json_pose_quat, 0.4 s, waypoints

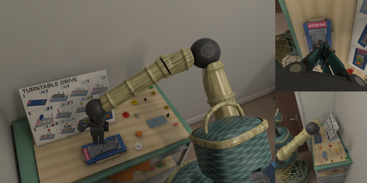R 514 237 105, 0 -1 -100, 94 -34 0, 3. Camera -80 359 1059, 63 -32 -71, -37 -92 8
{"arm": {"position": [0.514, 0.237, 0.105], "rotation": [0.002, 0.817, 0.576, -0.003], "gripper": 0.003}}

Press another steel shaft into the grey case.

{"arm": {"position": [0.514, 0.236, 0.100], "gripper": 0.001}}
